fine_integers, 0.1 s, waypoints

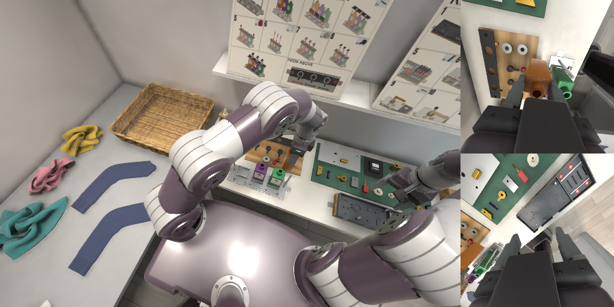R 376 -394 216, 1 1 -100, -53 -85 -1, 74. L 452 -77 165, 0 -1 -100, -100 1 0, 49. Base. Camera 5 22 824, 47 19 -86, 36 -93 0
37589,-39427,21591,-30105,8714,-54,7375,45203,-7719,16514,22122,-22285,106,4878,0,0,0

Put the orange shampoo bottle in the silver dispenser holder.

37640,-39415,21545,-30112,8716,-59,7375,45166,-1685,16622,27463,-15297,12,3778,19,61,4
